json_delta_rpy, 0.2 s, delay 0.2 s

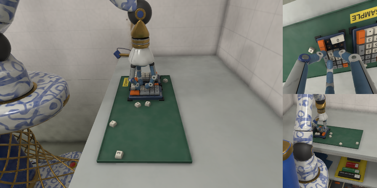R 532 57 59, 0 -1 -100, 70 71 -1, 23, tips 0 -19 147, 17 10 146, -17 10 147. Base. Camera 554 -497 372, -4 84 -54, 100 3 -3

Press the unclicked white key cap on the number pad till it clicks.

{"arm": {"position": {"x": 0.1, "y": 0.5, "z": 0.0}, "grip": 0.06, "thumb": {"thumb_x": 0.0, "thumb_y": 2.7, "thumb_z": -0.4}, "index": {"index_x": -2.4, "index_y": -1.2, "index_z": -0.9}, "middle": {"middle_x": 2.8, "middle_y": -1.5, "middle_z": -0.3}}}
